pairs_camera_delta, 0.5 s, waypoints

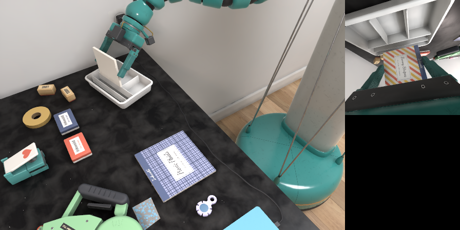R -191 -150 800, -50 86 11, 73 49 -47, 101. Camera 1333, -3 -67 -74

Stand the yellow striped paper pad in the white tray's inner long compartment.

position x=+1 y=+13 z=+15 rotation rx=-0.1 ry=+0.0 rz=-0.1 grip=-13
